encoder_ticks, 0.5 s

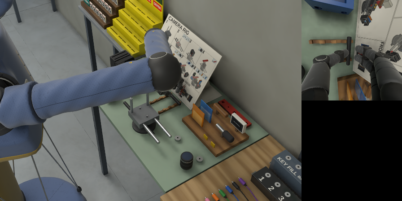R joints 105 10 -113 102 -61 -7 161, 770 128 59, 29 11 -95, 89 33 31, 17, tips 0 -20 177, 15 19 178, -15 19 178. Torso joints 627. Base. Camera 406 -1204 1342, 14 70 -70, 98 -20 -1
3243,2166,758,3213,1356,1966,3877,17,0,-20,177,15,19,178,-15,19,178,627,0,0,2048

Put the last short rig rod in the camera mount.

3223,2161,738,3206,1376,1944,3872,17,0,-21,177,15,19,178,-15,19,178,627,0,0,2048
